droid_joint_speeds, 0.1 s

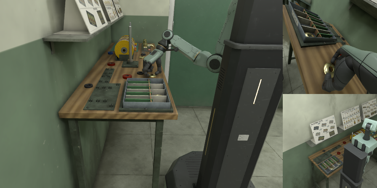R joints -50 4 109 37 -98 -63, 253 400 1, -1 2 -100, -54 84 2, 27, tips 22 24 129, 22 88 131, 8 52 89, -14 48 80. Torso joints 672. Base. Camera -880 478 407, 90 -1 -43, 0 -100 2

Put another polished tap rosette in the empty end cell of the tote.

[0.00, 0.00, 0.00, 0.00, 0.00, 0.00, 0.82, 0.000, 0.010, 0.000, 0.000, -0.010, 0.000, 0.000, 0.000, 0.000, 0.000, 0.000, 0.000, 0.000, 0.000, 0.000, 0.00]
